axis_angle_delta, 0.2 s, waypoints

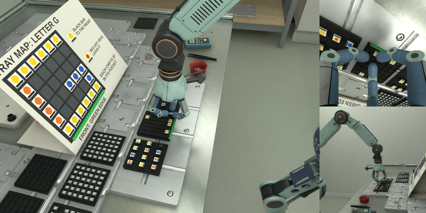R 496 -110 26, 1 -1 -100, 27 96 -1, 16, tips 0 -16 133, 14 8 133, -14 8 132. Base. Camera 508 445 606, 3 -71 -70, -100 1 -5

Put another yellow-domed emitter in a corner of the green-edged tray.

position: -1.1 -4.3 0.0; rotation: -0.06 0.94 -0.33 0.1; gripper: 1.6; index: 0.0 0.0 0.0; middle: 0.0 0.0 0.0
